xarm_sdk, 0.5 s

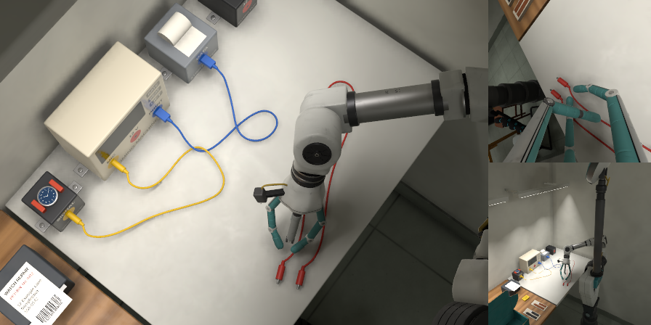R 357 -216 879, -16 47 -87, 29 -82 -50, 44, tips 0 54 154, 14 8 199, -13 8 199. Base. Camera 289 23 2263, 16 -23 -96, -82 -57 0
arm.set_servo_cartesian([357.5, -215.7, 878.9, -150.3, -0.3, 19.4])
arm.set_gripper_position(211)
arm.move_thumb(0.0, 53.7, 154.4)
arm.move_index(13.7, 7.7, 199.2)
arm.move_middle(-13.1, 7.6, 199.5)
base.move(0.0, 0.0, 0.0)

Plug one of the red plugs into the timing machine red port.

arm.set_servo_cartesian([352.5, -204.0, 870.6, -150.0, -0.2, 19.5])
arm.set_gripper_position(209)
arm.move_thumb(0.0, 53.1, 154.8)
arm.move_index(14.3, 7.5, 199.4)
arm.move_middle(-12.8, 7.8, 199.2)
base.move(0.1, 0.1, 0.0)
